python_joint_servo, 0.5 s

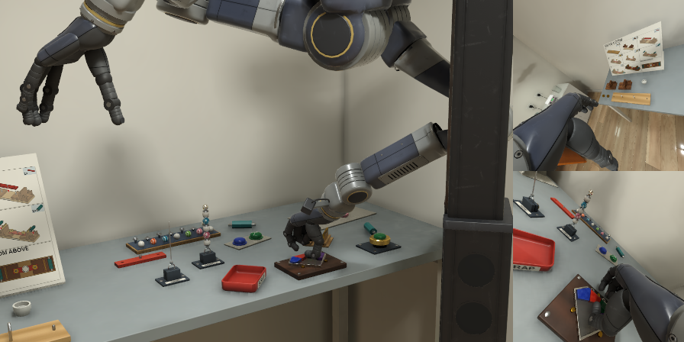R joints 21 -48 -14 105 -62 -26 68, 249 -222 23, 11 -7 -99, 83 -54 13, 12, tips 17 28 107, 18 65 107, 7 44 74, -10 40 66, -21 39 59. L joints -15 103 75 107 -70 -101 -89, 423 397 440, 0 0 -100, -100 0 0, 96, tips 15 12 123, 21 -106 124, 4 -106 125, -13 -107 122, -28 -104 102. Torso joints 738. Base. Camera -77 1244 586, 27 -93 -24, -96 -27 -3
right.servo_j([0.361, -0.841, -0.242, 1.837, -1.083, -0.452, 1.185])
right.gripper.move(0.012)
right.move_thumb(0.017, 0.028, 0.107)
right.move_index(0.018, 0.065, 0.107)
right.move_middle(0.007, 0.044, 0.074)
right.move_ring(-0.010, 0.040, 0.066)
right.move_little(-0.021, 0.039, 0.059)
left.servo_j([-0.253, 1.806, 1.313, 1.874, -1.221, -1.767, -1.555])
left.gripper.move(0.096)
left.move_thumb(0.015, 0.012, 0.123)
left.move_index(0.021, -0.106, 0.124)
left.move_middle(0.004, -0.106, 0.125)
left.move_ring(-0.013, -0.107, 0.122)
left.move_little(-0.028, -0.104, 0.102)
torso.move(0.738)
base.move(0.000, 0.000, 0.000)

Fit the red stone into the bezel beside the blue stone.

right.servo_j([0.187, -0.768, -0.205, 1.934, -0.598, -0.767, 0.859])
right.move_thumb(0.017, 0.027, 0.107)
right.move_index(0.018, 0.066, 0.107)
right.move_little(-0.022, 0.039, 0.059)
left.servo_j([-0.252, 1.806, 1.314, 1.874, -1.220, -1.767, -1.555])
